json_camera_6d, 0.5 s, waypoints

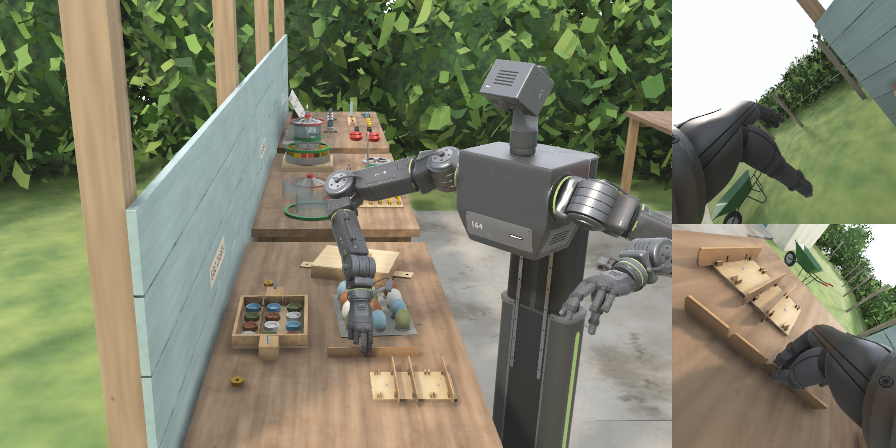R 74 311 1773, -1 95 31, 3 31 -95, 0, tips 13 33 105, 20 44 106, 5 45 105, -8 34 52, -18 33 47. L 433 172 1258, -47 88 -6, 66 40 64, 81, tips 13 11 103, 20 -89 104, 5 -90 105, -8 -34 56, -18 -32 50. Base. Camera 882, 0 -95 -32
{"right": {"position": [0.074, 0.311, 1.773], "rotation": [1.000, -0.004, 0.030, 0.030, 0.312, -0.950], "gripper": 0.000, "thumb": [0.013, 0.033, 0.105], "index": [0.020, 0.044, 0.106], "middle": [0.005, 0.045, 0.105], "ring": [-0.008, 0.034, 0.052], "little": [-0.018, 0.033, 0.047]}, "left": {"position": [0.433, 0.172, 1.258], "rotation": [-0.583, -0.260, 0.770, 0.663, 0.397, 0.635], "gripper": 0.081, "thumb": [0.013, 0.011, 0.103], "index": [0.020, -0.089, 0.104], "middle": [0.005, -0.090, 0.105], "ring": [-0.008, -0.034, 0.056], "little": [-0.018, -0.032, 0.050]}, "base": [0.000, 0.000, 0.000]}

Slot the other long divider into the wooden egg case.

{"right": {"position": [0.074, 0.272, 1.761], "rotation": [1.000, -0.005, 0.030, 0.030, 0.312, -0.950], "gripper": 0.001, "thumb": [0.013, 0.040, 0.103], "index": [0.019, 0.040, 0.104], "middle": [0.005, 0.041, 0.103], "ring": [-0.009, 0.035, 0.049], "little": [-0.018, 0.034, 0.046]}, "left": {"position": [0.432, 0.172, 1.258], "rotation": [-0.583, -0.260, 0.770, 0.663, 0.397, 0.635], "gripper": 0.081, "thumb": [0.013, 0.010, 0.103], "index": [0.020, -0.089, 0.104], "middle": [0.006, -0.090, 0.105], "ring": [-0.008, -0.034, 0.056], "little": [-0.017, -0.032, 0.051]}, "base": [0.000, 0.000, 0.000]}
